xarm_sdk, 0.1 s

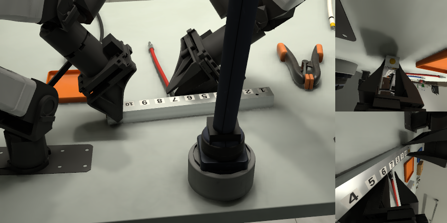R 214 59 20, -10 83 -55, -9 55 83, 18. L 165 166 17, 8 -62 -78, 99 13 0, 30. Camera -638 103 578, 82 -3 -58, -4 -100 -1
right.set_servo_cartesian([214.0, 59.1, 20.3, 123.5, 1.0, -172.3])
right.set_gripper_position(207)
left.set_servo_cartesian([165.2, 166.2, 17.3, 179.9, 38.5, 97.4])
left.set_gripper_position(338)

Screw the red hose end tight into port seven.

right.set_servo_cartesian([215.0, 58.5, 19.6, 127.4, 1.2, -172.2])
right.set_gripper_position(7)
left.set_servo_cartesian([165.2, 166.1, 17.3, 180.0, 38.5, 97.5])
left.set_gripper_position(225)
